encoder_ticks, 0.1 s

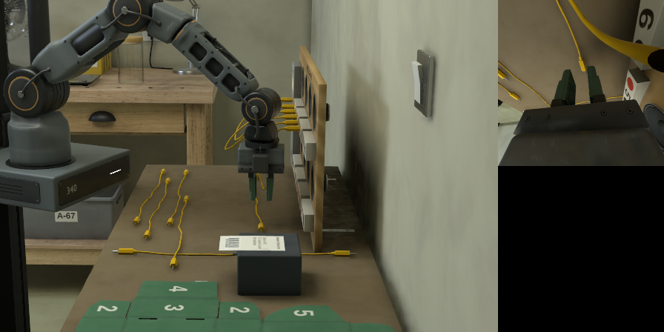R joints -7 47 84 0 49 76, 590 67 77, 1 1 -100, 94 35 1, 23. Torso joints 504. Base. Camera 1282 -1488 568, -41 88 -25, 91 42 1
1967,2581,3000,2052,2606,2915,23,504,0,0,2048

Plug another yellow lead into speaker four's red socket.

1966,2584,3000,2052,2602,2922,23,504,0,0,2048
